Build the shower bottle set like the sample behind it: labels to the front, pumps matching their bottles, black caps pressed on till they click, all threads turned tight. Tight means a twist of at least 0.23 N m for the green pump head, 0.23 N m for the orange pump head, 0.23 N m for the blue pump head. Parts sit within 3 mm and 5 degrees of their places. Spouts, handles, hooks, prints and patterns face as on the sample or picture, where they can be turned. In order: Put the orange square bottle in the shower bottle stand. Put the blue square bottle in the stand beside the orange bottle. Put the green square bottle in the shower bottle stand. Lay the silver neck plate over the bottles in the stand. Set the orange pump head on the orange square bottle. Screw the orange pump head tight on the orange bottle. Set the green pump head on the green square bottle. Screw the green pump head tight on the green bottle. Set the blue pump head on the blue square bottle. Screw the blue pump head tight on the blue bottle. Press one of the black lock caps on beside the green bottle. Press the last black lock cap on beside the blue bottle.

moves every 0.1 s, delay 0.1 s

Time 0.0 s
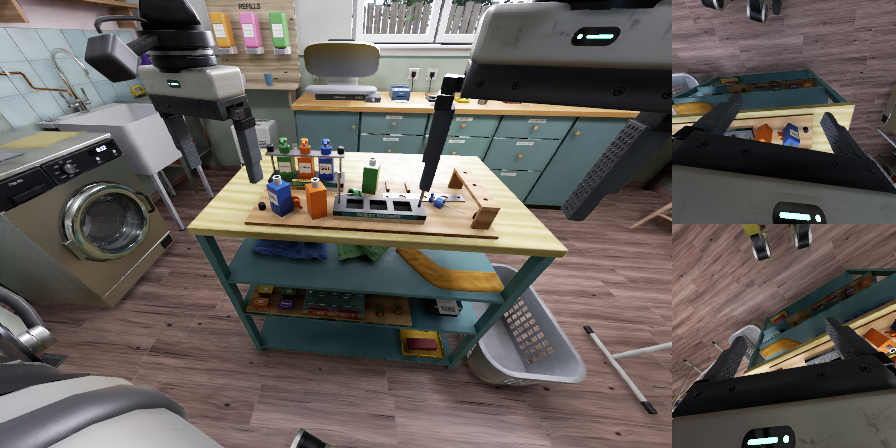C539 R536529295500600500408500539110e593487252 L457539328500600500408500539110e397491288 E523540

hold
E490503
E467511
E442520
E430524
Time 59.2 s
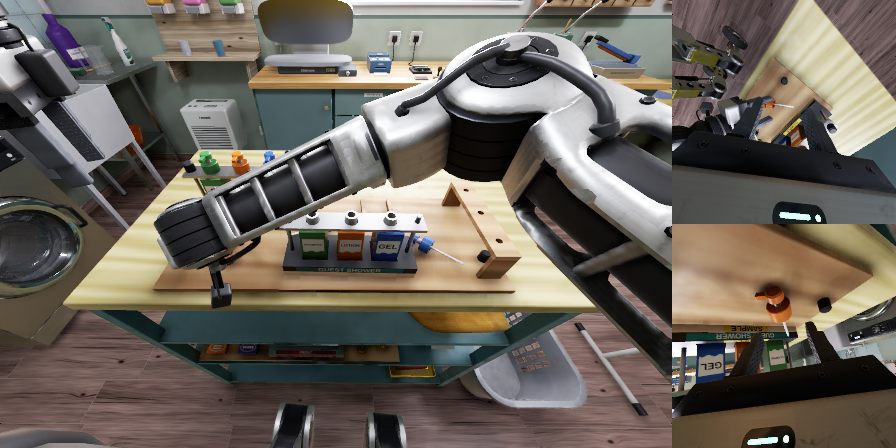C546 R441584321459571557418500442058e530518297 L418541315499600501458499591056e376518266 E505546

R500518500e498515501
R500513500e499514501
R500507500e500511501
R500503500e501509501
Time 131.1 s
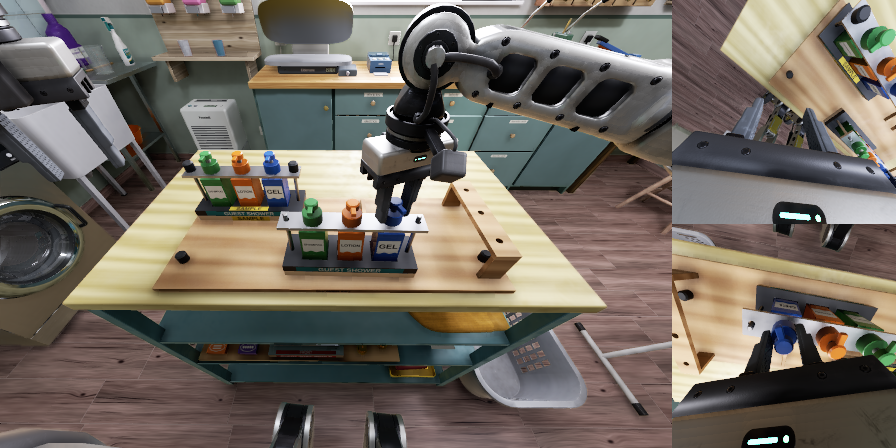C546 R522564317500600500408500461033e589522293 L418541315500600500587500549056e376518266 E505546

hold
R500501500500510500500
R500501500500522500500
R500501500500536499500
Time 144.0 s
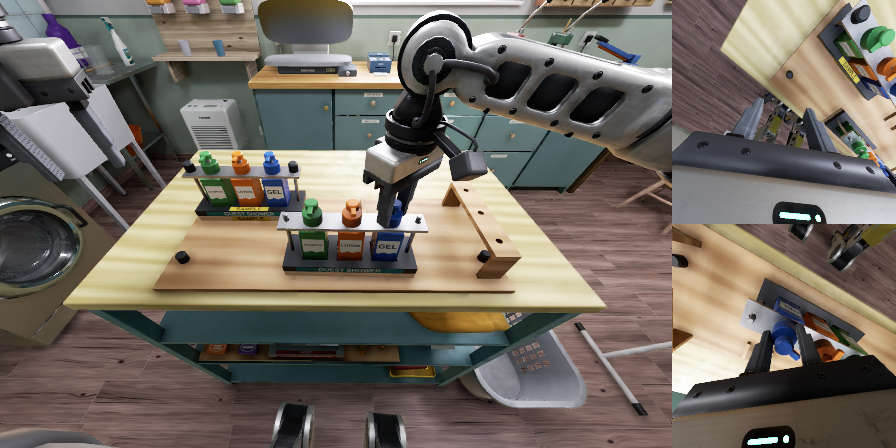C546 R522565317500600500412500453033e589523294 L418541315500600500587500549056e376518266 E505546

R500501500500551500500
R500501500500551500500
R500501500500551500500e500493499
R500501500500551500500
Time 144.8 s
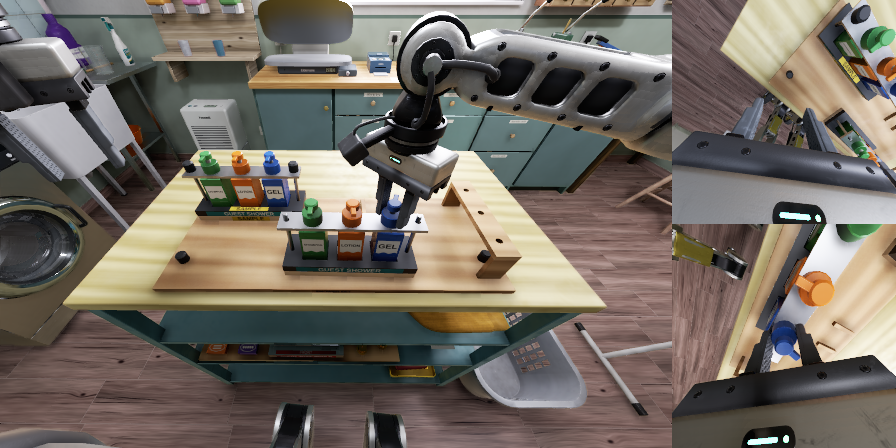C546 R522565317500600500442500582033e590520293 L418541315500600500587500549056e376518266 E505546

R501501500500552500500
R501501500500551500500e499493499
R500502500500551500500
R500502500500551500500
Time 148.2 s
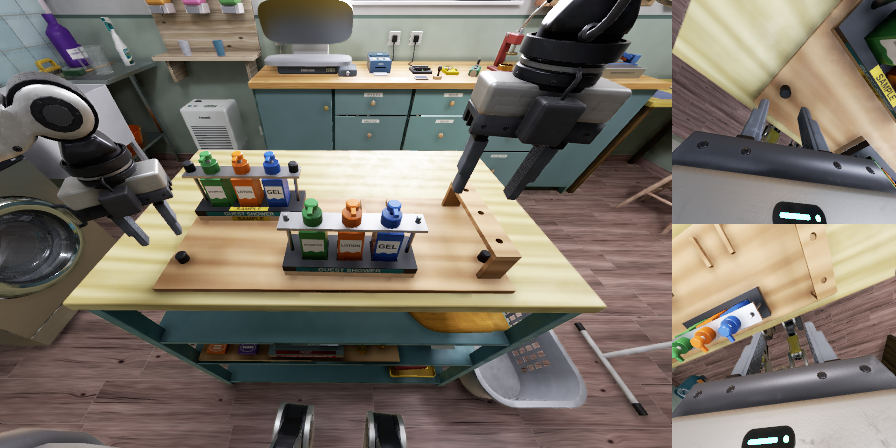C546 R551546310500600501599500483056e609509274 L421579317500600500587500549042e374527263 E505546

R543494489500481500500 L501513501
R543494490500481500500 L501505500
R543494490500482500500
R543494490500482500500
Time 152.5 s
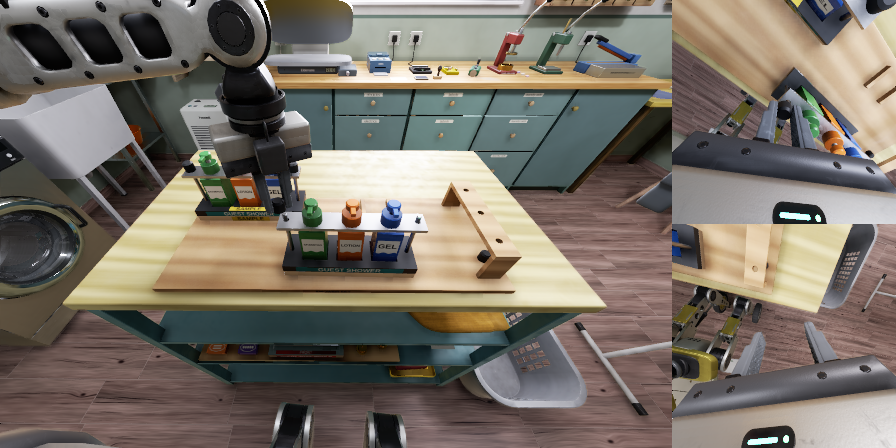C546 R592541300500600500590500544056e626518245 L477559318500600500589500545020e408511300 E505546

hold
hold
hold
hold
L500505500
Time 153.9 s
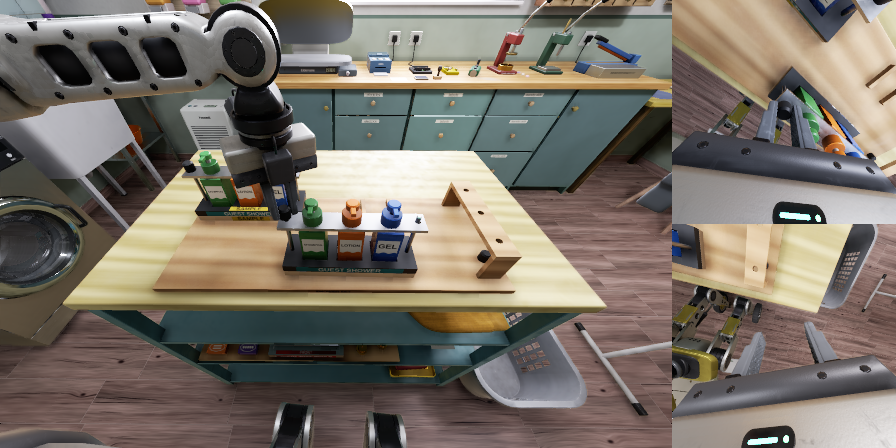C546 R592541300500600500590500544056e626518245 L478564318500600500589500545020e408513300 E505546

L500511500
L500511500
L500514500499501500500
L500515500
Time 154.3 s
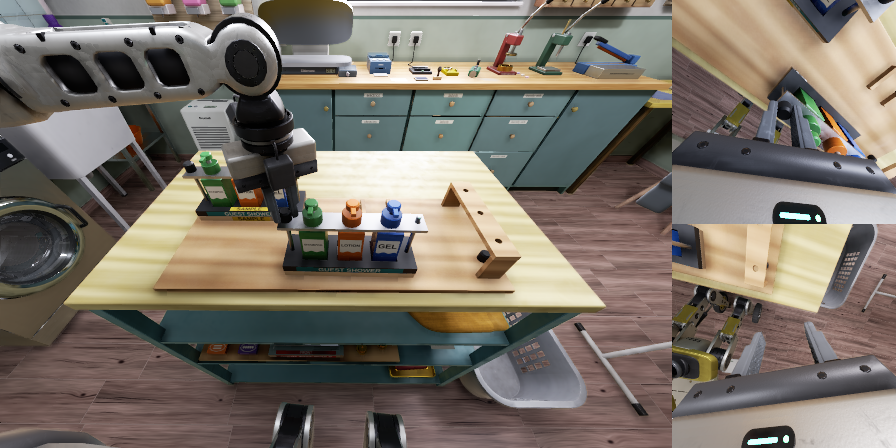C545 R592541300500600500590500544056e626518245 L478566319500600501589500545020e408514301 E505546

hold
L500516500
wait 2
L500510500
L500505500
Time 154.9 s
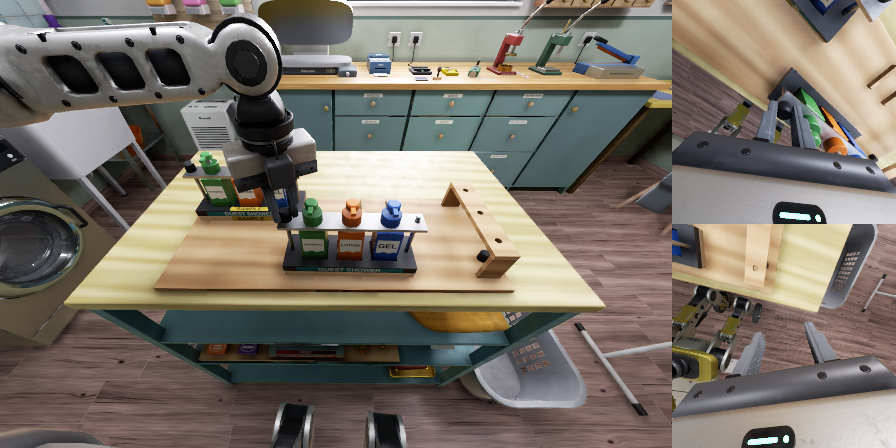C545 R592541300500600500590500544056e626518245 L478565319500600501590500545020e408514301 E505546

L500502500
L500499500
hold
hold
hold
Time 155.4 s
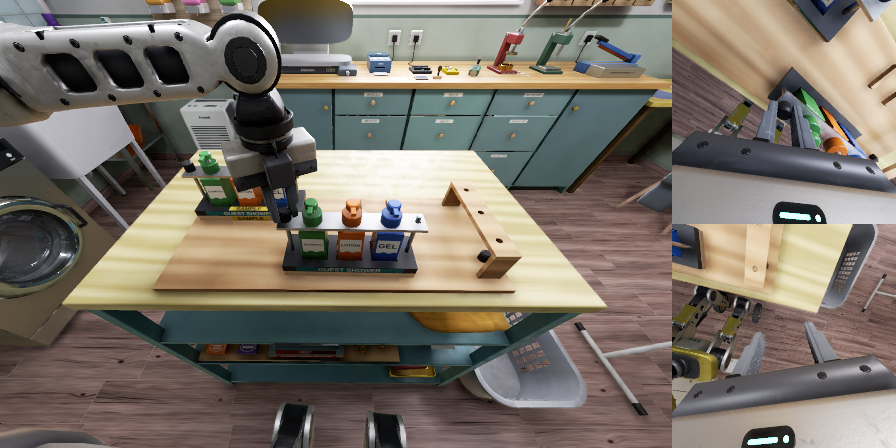C546 R592540300500600500590500544056e626518245 L478565318500600500590500545020e408514301 E505546

L500499500500500500513
hold
hold
hold
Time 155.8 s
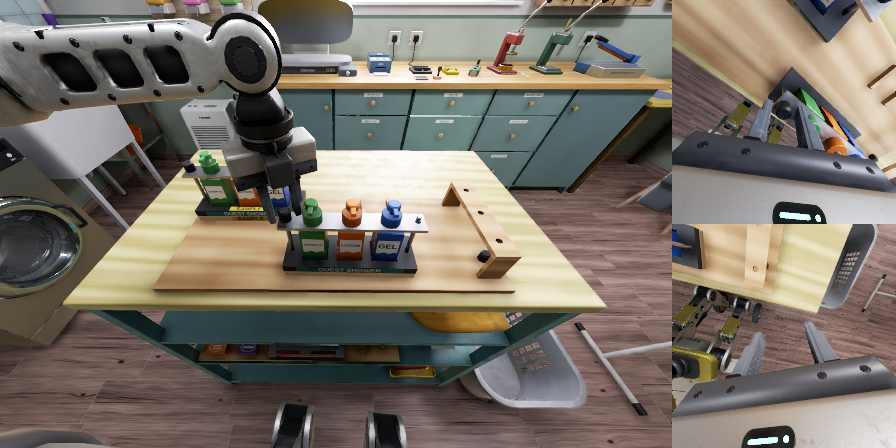C546 R592541300500600500590500544056e626518245 L478565318500600500590500545033e408514301 E505546

L500500500
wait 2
R498511505503492505474 L495485500500497500500
R495523511506484510500 L488471499500493500500e491487491
R493531514508478513500 L478474498500489500500e482488485
R492536517510475516500 L469484498500485500500e476496482
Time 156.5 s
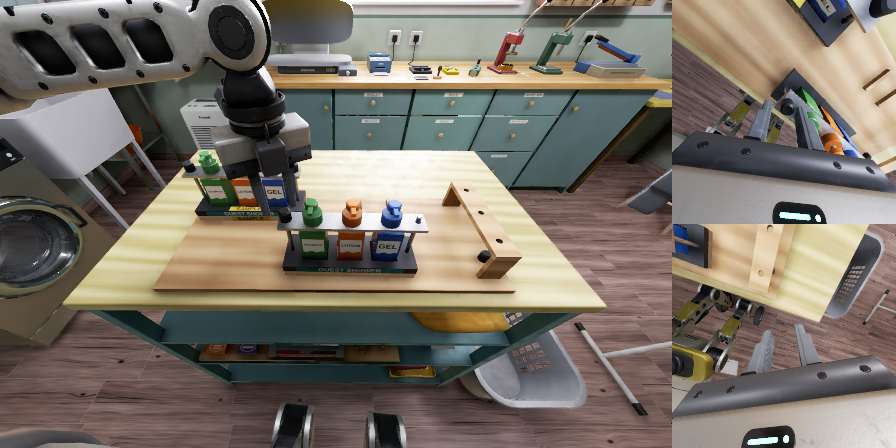C546 R591545302492600504584504554030e627521242 L475559318500600500587500549033e406511299 E505546

R491537518511474517500 L465489498499483500500e473498479
R491537517511473517500 L465490498499482500500
R492537515511473517500 L465491498500482500500
R492537515510473516500 L465491498500483501500
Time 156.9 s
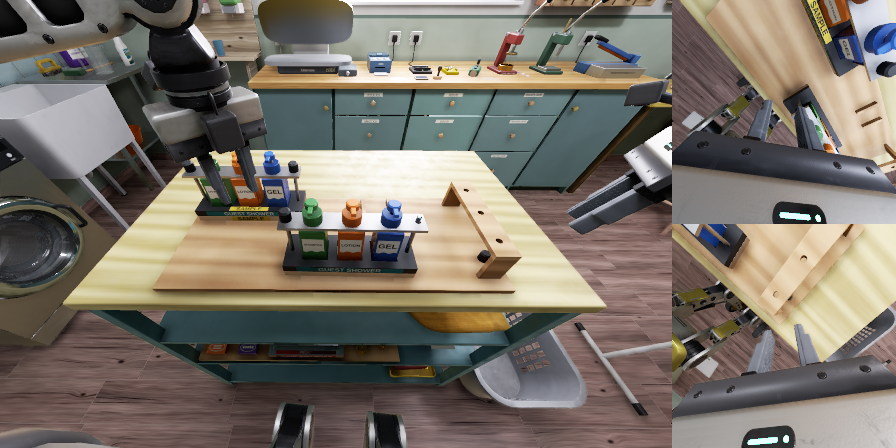C546 R587561310465593511554511583030e628526237 L461553317500600500572500569033e395510290 E505546

R492535515511473516500 L465490498500483501500
R493534514511474516500 L465490498500482500500
R495527510508480513500 L465491498500482500500
R496519507506486508500 L465491498500483500500
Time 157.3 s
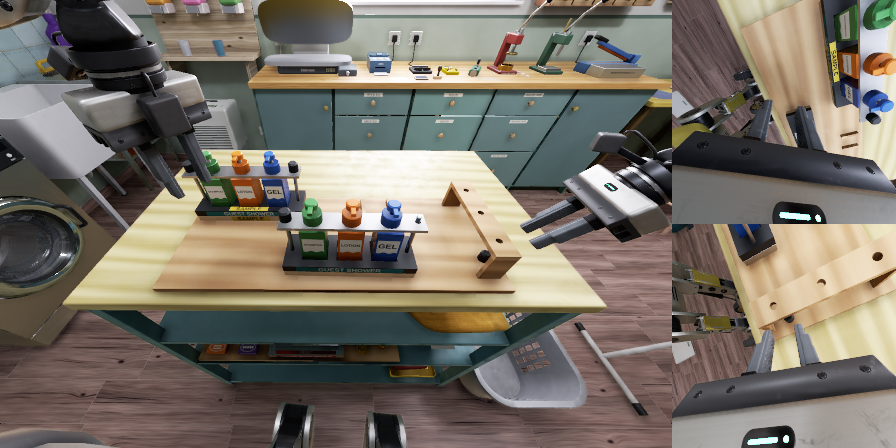C546 R584577316440580505515505599030e628530242 L445548316500600500551500586033e386512280 E505546

R497510504504492504500 L465490498500483500500
R499504501502496502500 L465490497500482501500
R500500500 L466491497500483501500
L469491498500484500500
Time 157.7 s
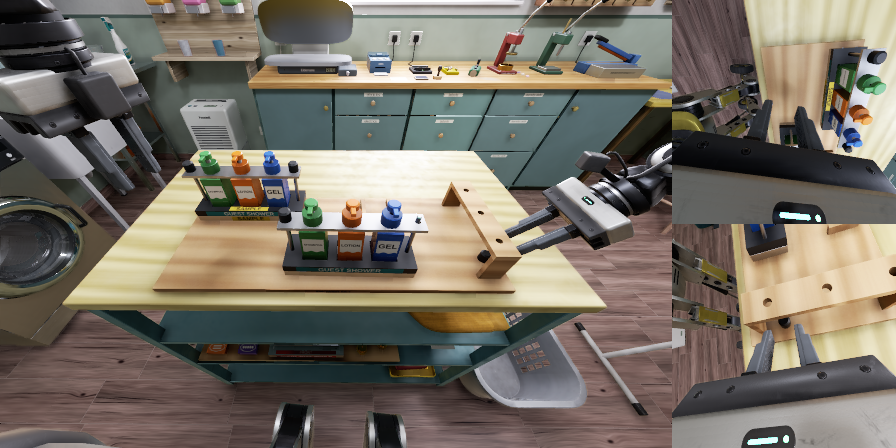C546 R583583318433574500500500600030e627532247 L428544315500600500523500597033e378516269 E505546

L475493499500487500500
L482495499499491501500
L491498500
L498500500500499500500
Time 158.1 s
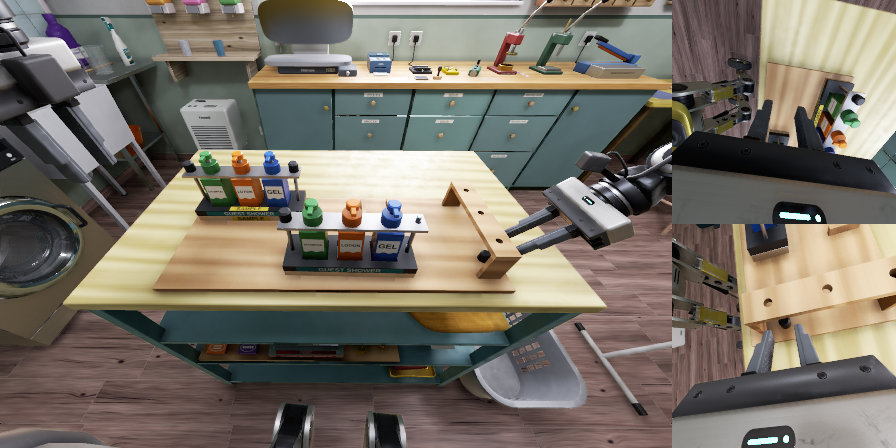C546 R583582318433574500500500600030e627532247 L419541315500600500507500600033e376517266 E505546

L500500500
Le500496498
hold
hold
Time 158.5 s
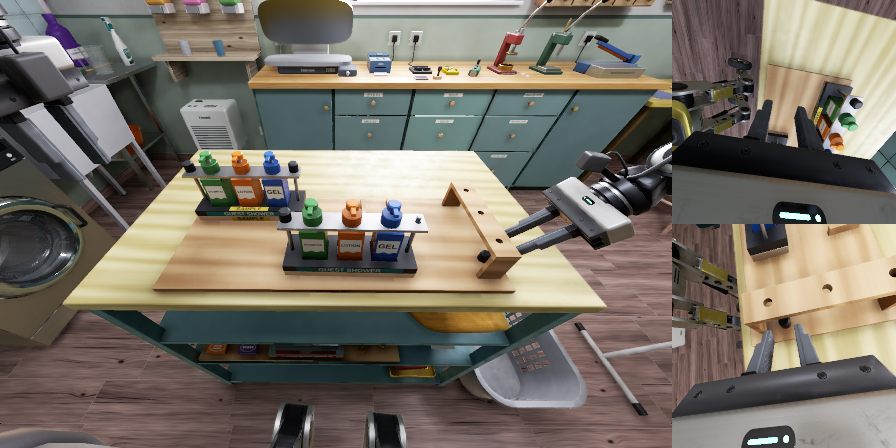C546 R583582318433574500500500600030e627532247 L418541315500600500506500600033e376517265 E505546

R495506500
R491511500
R489513500
R489512500
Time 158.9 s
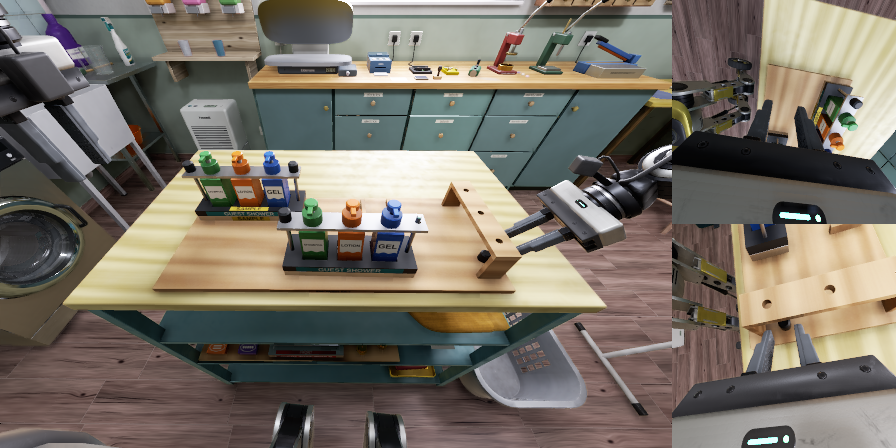C546 R580586318433574500500500600030e626533247 L418541315500600500506500600033e376516265 E505546

R489512500
R490512500
R491510500
R492508500e499499504
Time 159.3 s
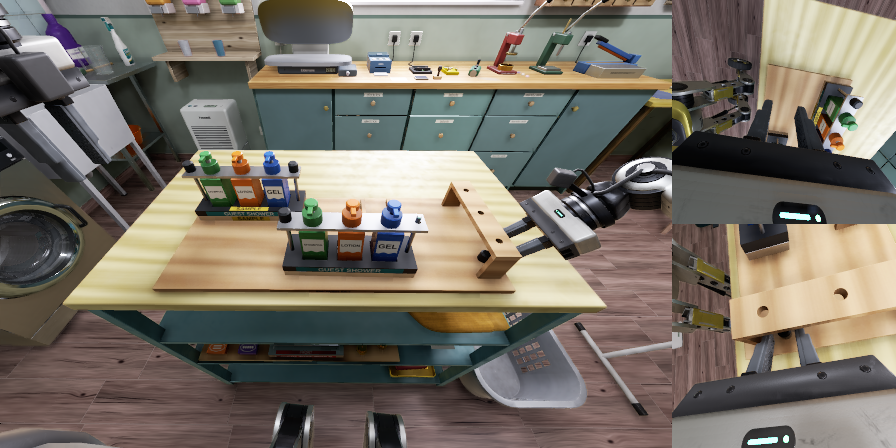C546 R576590318433574500500500600030e626534249 L418541315500600500506500600033e376516265 E505546

R495506500
hold
hold
hold
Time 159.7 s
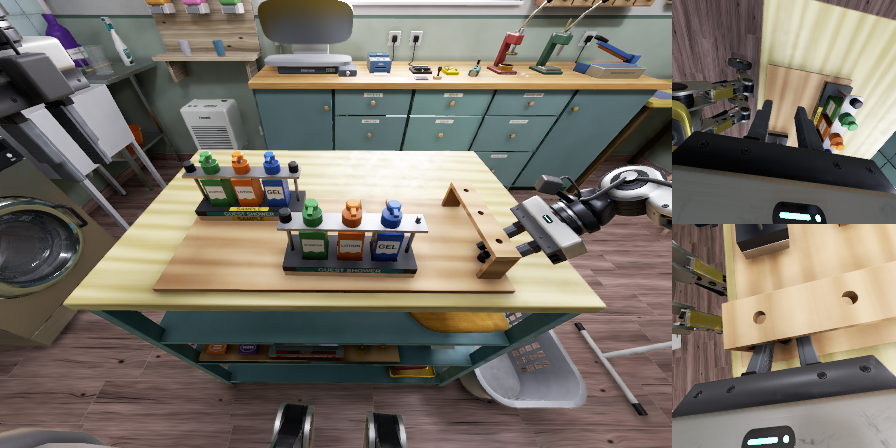C546 R574593318433574500500500600030e626534250 L418541315500600500506500600033e376517265 E505546

R500500500500501500486
hold
R500500500500500500500
hold
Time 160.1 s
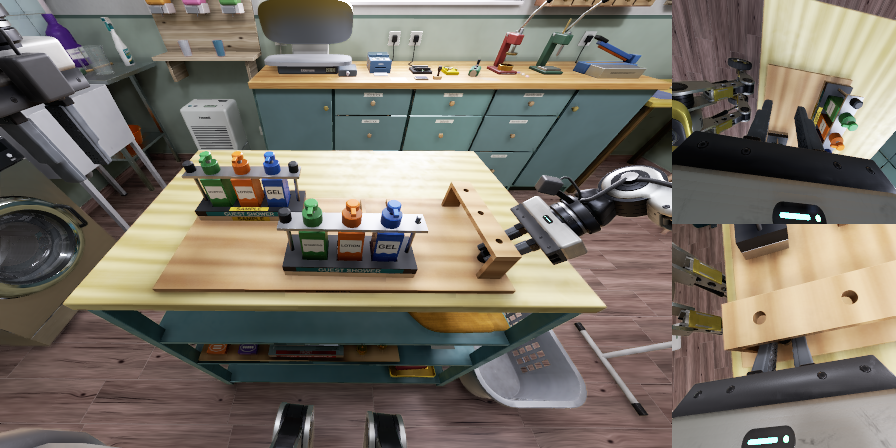C546 R574593318433574501501500600020e626534249 L418541315500600500506500600033e376517265 E505546

R500500500500500500495
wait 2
R510496500500500500490
R520493501
R525492502
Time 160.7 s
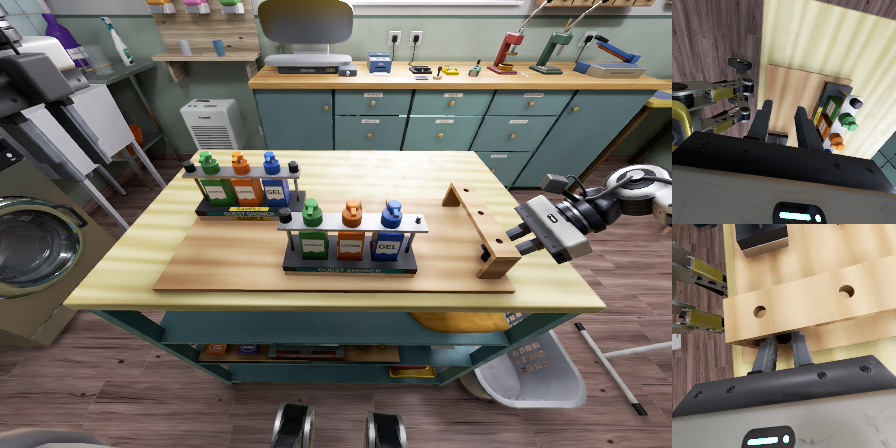C546 R578591318433574501501500600020e626534248 L418541315500600500506500600033e376517265 E505546

R526491501
R519479500
R508466500
R496457500500499499500
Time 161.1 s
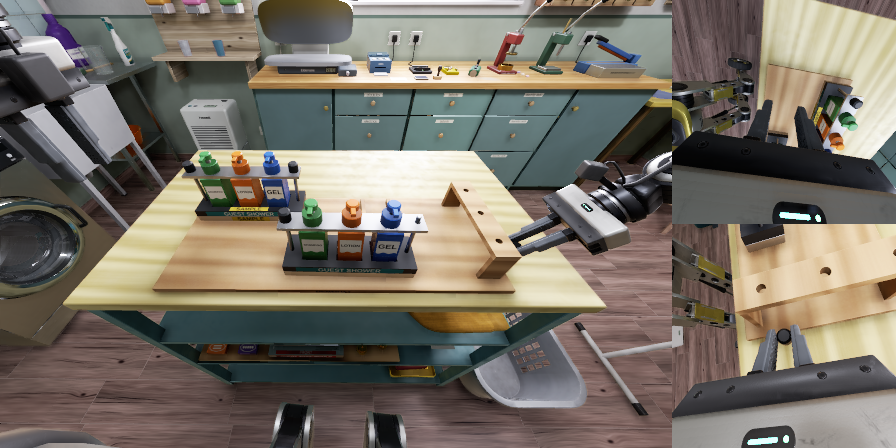C546 R586582319433574501501500600019e627532247 L418541315500600500506500600033e376517265 E505546

R485456500500498500500
R470465499499496500500
R457477498499495500500e496492512
R450485498500494501500e495493515
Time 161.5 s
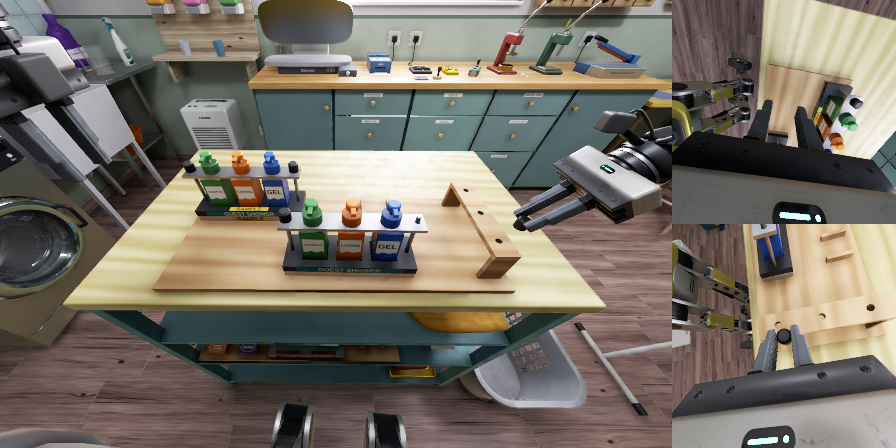C546 R577568318434575498497500600019e626530248 L418541315500600500506500600033e376517265 E505546

R449489498500494501500e494495517
R449490498500495500500e492496521
R449489499500495500500e490493523
R450489498500494501500 L500500500
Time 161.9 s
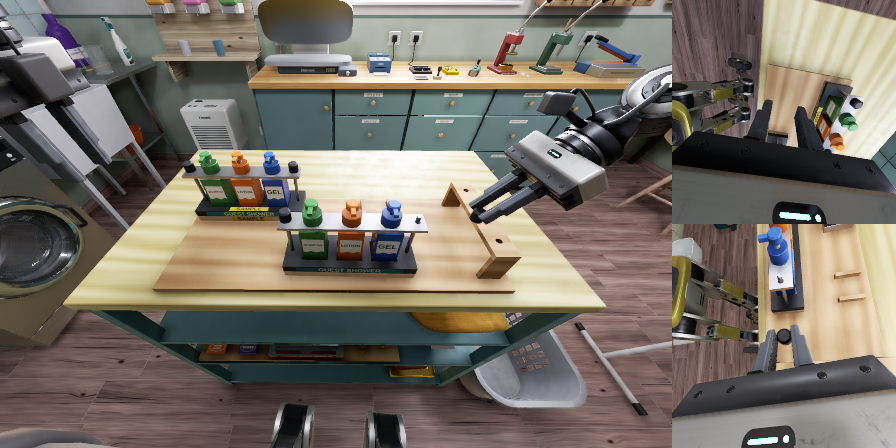C546 R554563317434575492488500599019e624527256 L418541315500600500506500600033e376517265 E505546

R452490498500494501500
R461491499500496500500
R471493499500497500500
R484497499
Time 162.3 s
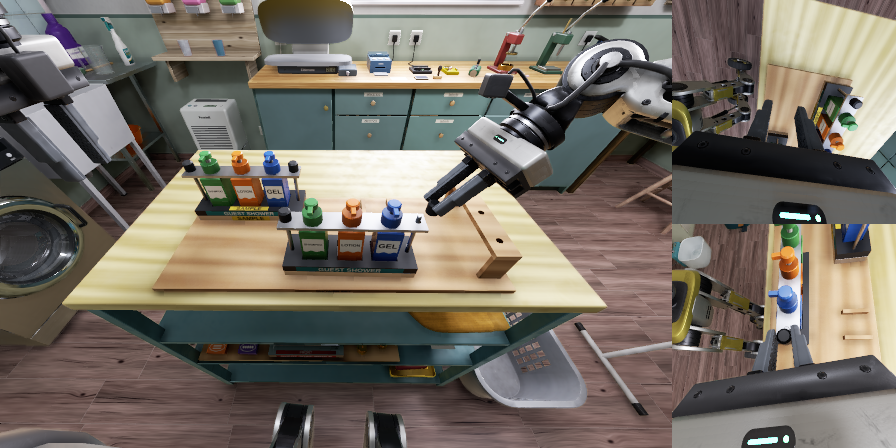C546 R535558317435575487481501598019e618524267 L418541315500600500506500600033e376516265 E505546

R494499500
hold
hold
hold
R500505500
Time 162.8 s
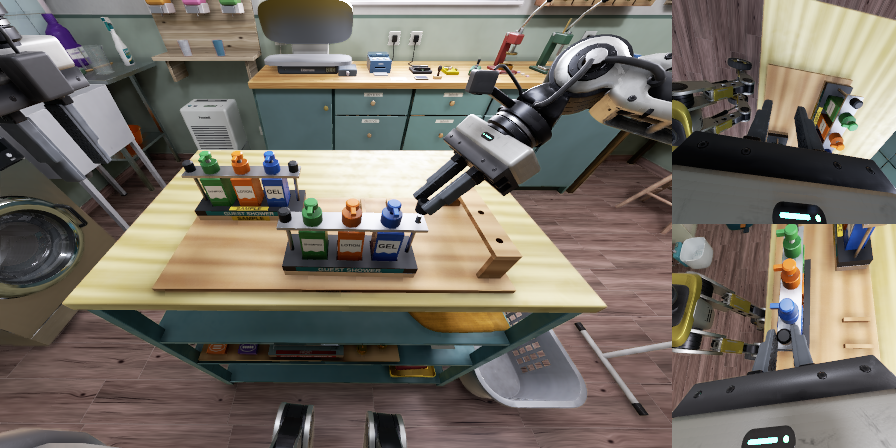C546 R532557317434574486480501598019e616523270 L418541315500600500506500600033e376516265 E505546

R500510500
R500511500
R500509500
R500505500501500500500
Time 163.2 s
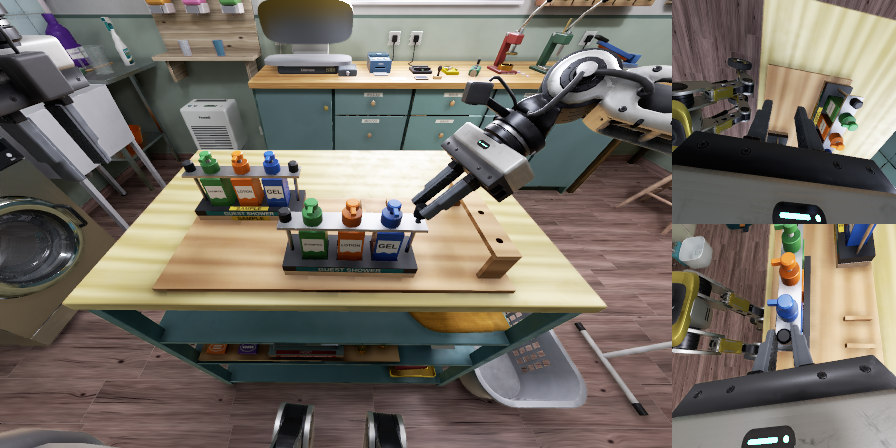C546 R532561317434574486480501598019e616525270 L418541315500600500506500600033e376516265 E505546

hold
hold
R500504500
R500508500
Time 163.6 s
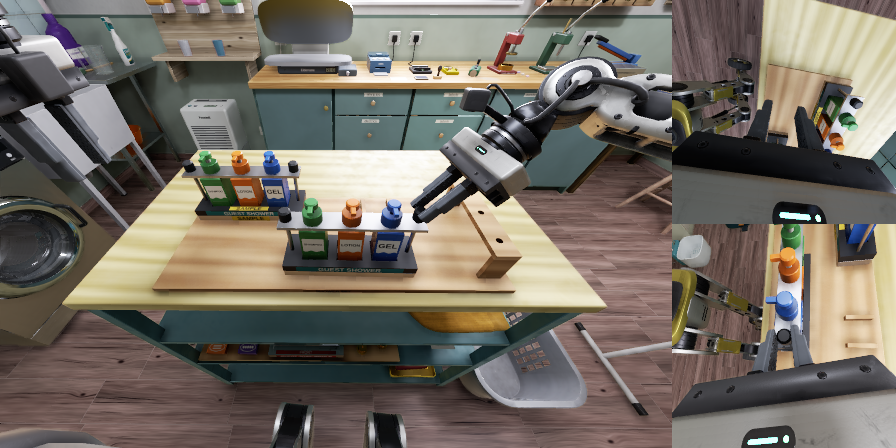C546 R532562317434574487480500598019e616525270 L418541315500600500506500600033e376516265 E505546

R499509499
R498509499
R497511499
R497512499
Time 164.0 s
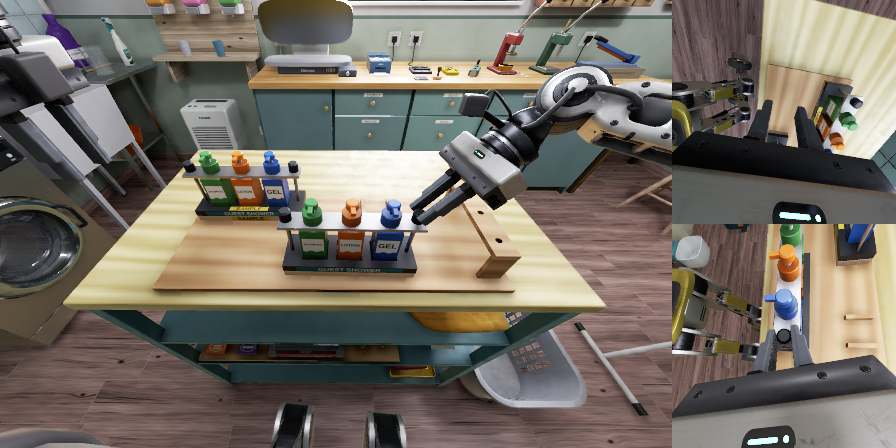C545 R532563317434574488481499598019e616526270 L418541315500600500506500600033e376517265 E505546

R497513499499499499500
hold
hold
R498507499
R499503499
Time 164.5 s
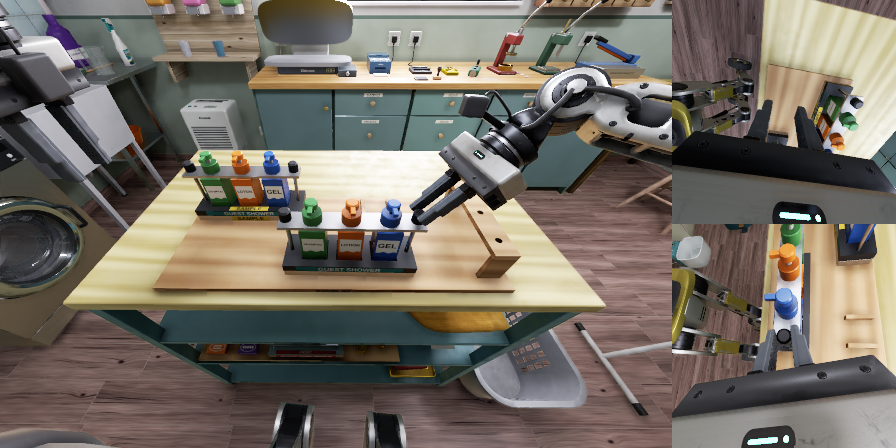C545 R532564317434574487480499598019e616526270 L418541315500600500506500600033e376517265 E505546

R499500500
R500499500
R500498500
hold
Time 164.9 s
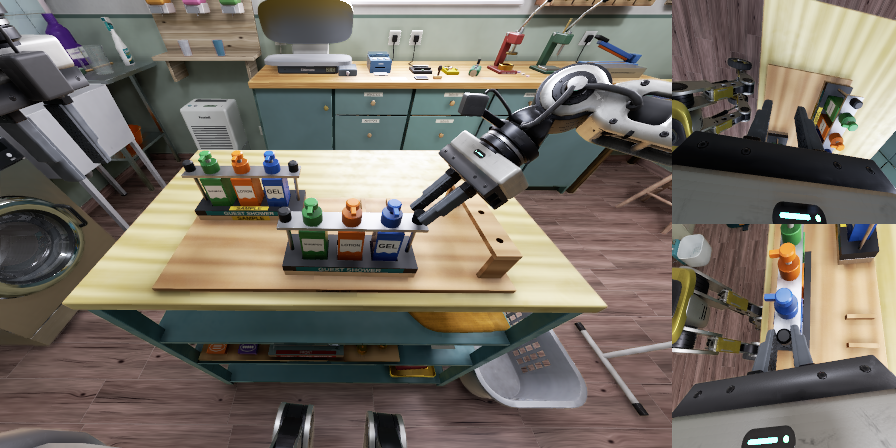C546 R533563317434574486480500598019e616526270 L418540315500600500506500600033e376516265 E505546

hold
R500498500500500500512
hold
hold
hold
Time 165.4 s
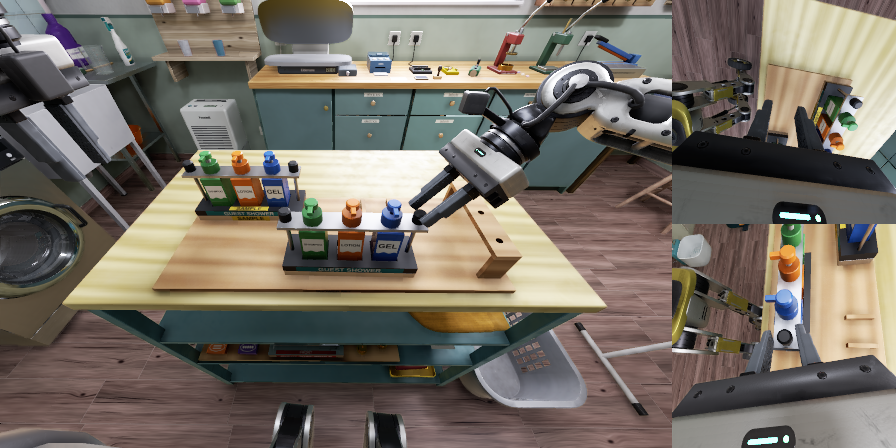C546 R532563317434574487480500598031e616526270 L418541315500600500506500600033e376516265 E505546

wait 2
R502485499e500492499
R505469498500500500538e501487497
R515464495e505487490
R526467492
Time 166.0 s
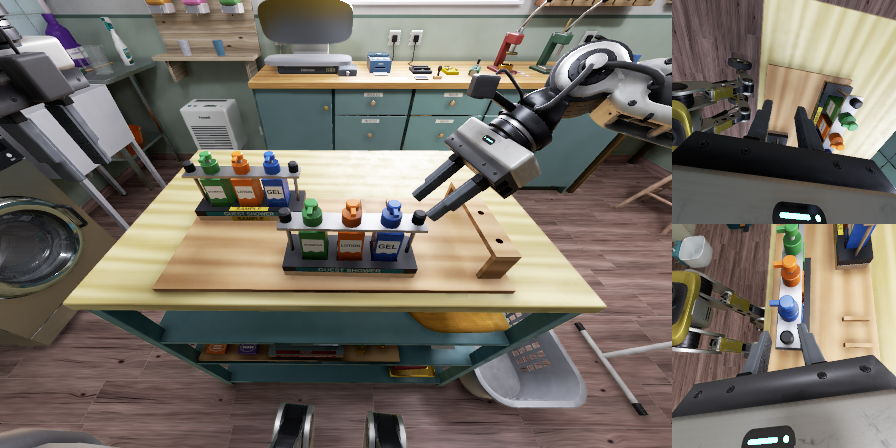C546 R534555316435574486480500598067e617522268 L418541315500600500506500600033e376517265 E505546

R534471490
R536475488
R532481489
R525486492
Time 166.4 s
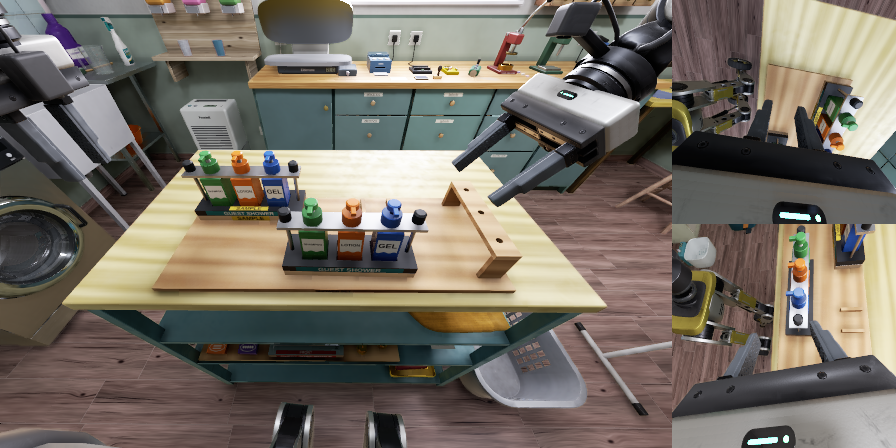C546 R547543312434574487480500598069e621520260 L418540315500600500506500600033e376516265 E505546

R514492496
hold
hold
R500501500
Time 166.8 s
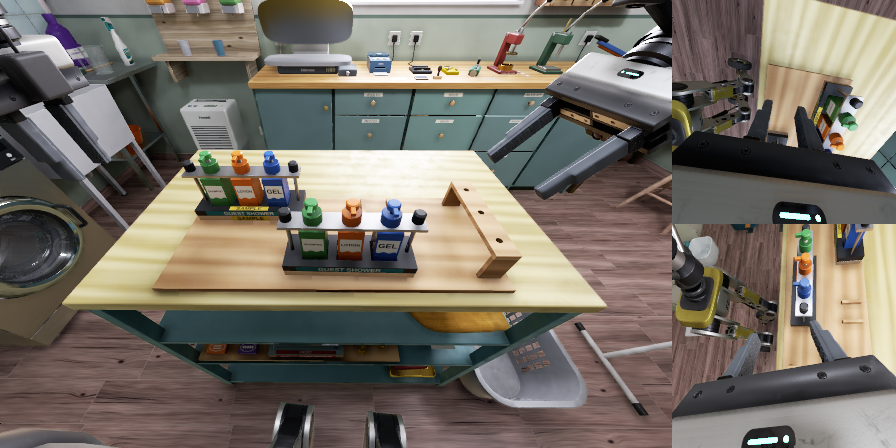C546 R554539310434574487480500598069e623520257 L418541315500600500506500600033e376516265 E505546

hold
hold
hold
hold
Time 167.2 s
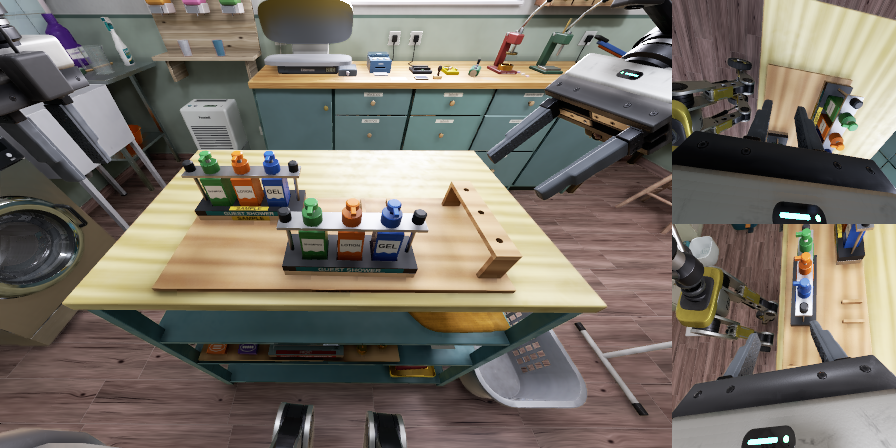C546 R554539310434574487480500598069e623520257 L418541315500600500506500600033e376516265 E505546

hold
hold
hold
hold
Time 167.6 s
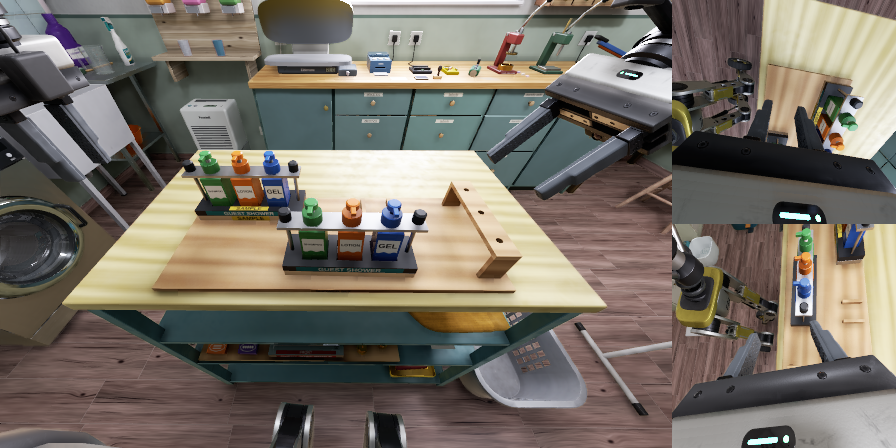C546 R554539310434574486480500598069e623520257 L418541315500600500506500600033e376516265 E505546

done
